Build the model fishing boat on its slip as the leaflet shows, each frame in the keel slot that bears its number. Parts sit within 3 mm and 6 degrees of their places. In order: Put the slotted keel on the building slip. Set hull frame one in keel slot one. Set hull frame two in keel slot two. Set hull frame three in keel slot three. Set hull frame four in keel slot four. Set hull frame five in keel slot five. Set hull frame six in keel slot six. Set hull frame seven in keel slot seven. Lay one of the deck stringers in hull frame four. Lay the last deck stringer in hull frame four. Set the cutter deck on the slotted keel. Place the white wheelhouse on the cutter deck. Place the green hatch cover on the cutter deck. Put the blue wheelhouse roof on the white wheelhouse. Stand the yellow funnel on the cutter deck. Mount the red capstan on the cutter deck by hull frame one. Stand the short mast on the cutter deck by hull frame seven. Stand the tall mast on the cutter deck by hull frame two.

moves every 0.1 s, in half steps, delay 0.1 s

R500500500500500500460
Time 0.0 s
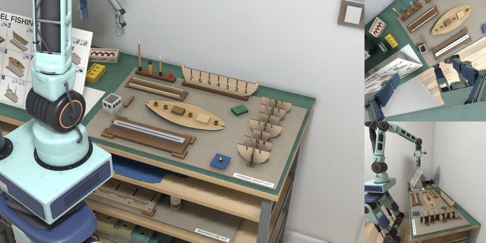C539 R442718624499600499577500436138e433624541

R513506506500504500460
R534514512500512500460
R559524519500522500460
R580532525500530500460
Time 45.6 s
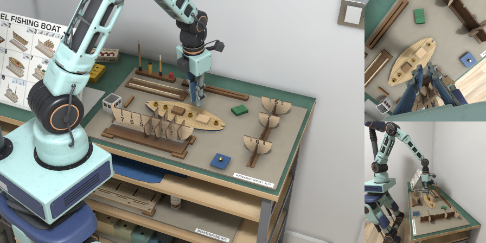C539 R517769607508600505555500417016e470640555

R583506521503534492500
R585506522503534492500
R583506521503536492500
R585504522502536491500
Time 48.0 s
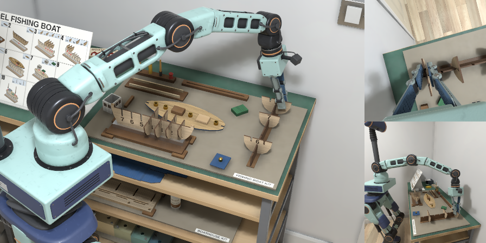C539 R582785623526596490462500408013e495694581

hold
hold
hold
hold
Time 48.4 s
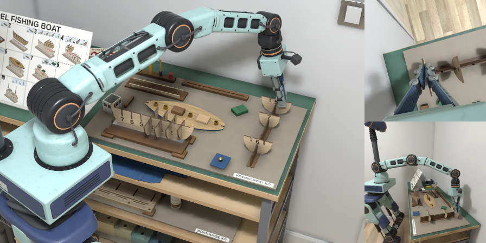C539 R582785623526596490462500408003e495694581

R500488500
R500468500
R500450500
R500440500
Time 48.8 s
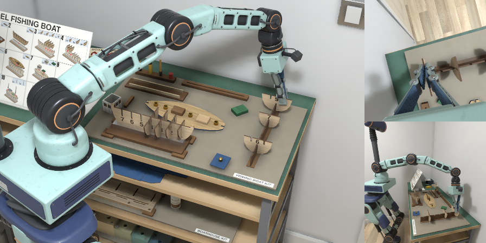C539 R582780623526596490462500407003e495693580

R487448497499494502500
R459462493499482502500
R438474489500474500500
R424480486500470500500
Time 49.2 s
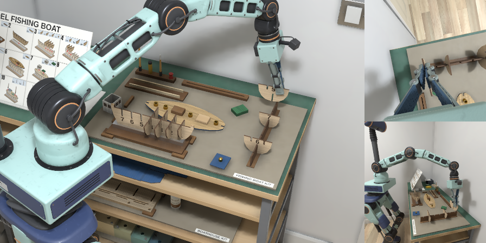C539 R576771622526596492470500404003e491681579

R414486483499466502500
R408490480499464502500
R407490479499464502500
R408490480498464503500
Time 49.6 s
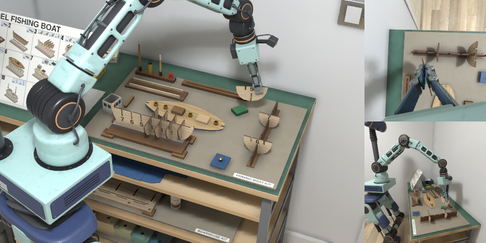C539 R556767618529596501499501400003e477654571

R408490480498464503500
R410488482499466502500
R408488480499466502500
R408488480499464502500
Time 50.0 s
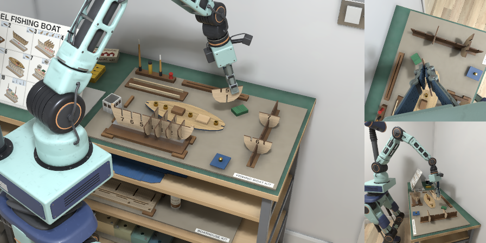C539 R536764614528596508526500403003e466641562

R411490480499464502500
R411490480499464502500
R410490482498464503500
R410488482499464502500
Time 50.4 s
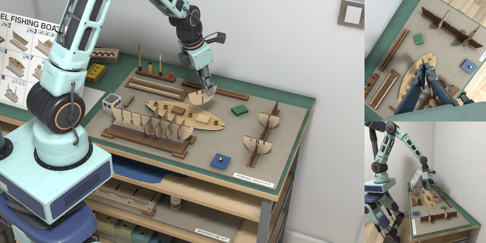C539 R518762610525596514549500413003e459634555

R410488482499464502500
R407488482499464502500
R408490480499464502500
R410490482499464502500
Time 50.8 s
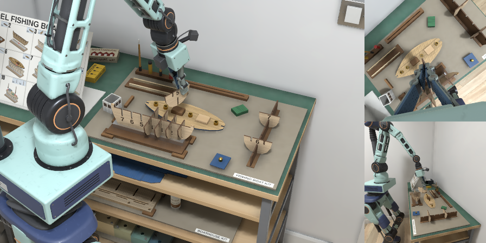C539 R496759605520596520573499431003e447627543

R410490482499464502500
R410494482498466503500
R414500483498466503500
R438516489500472503500
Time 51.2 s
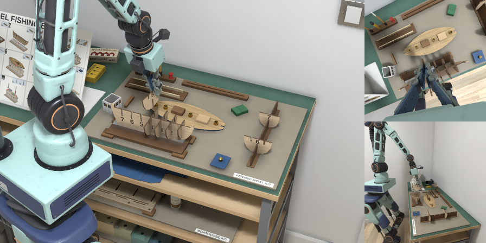C539 R477758601514596524588499453003e437624535

R462530493500480503500
R484526498500490503500
R494510501500496500500
hold
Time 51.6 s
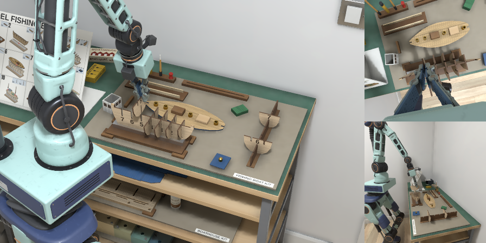C539 R472762600510596525592500461003e438624536

R502498501500500500500
R502500501
hold
hold
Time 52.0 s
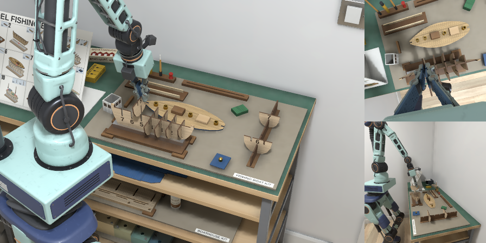C539 R472762600510596525592500462003e438624537

R502504501
R503508502500500503500
R500518503
R499528502
R500538500
